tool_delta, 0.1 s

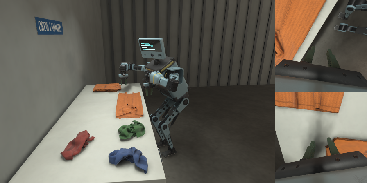R -184 587 2238, 0 100 -1, -93 0 -38, 40. L 106 588 1810, 0 100 0, 92 0 40, 40. Base. Camera 1489, -1 29 96, 100 2 0

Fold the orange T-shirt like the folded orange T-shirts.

R508506501500500513500 L522498500500500492500 B500500500
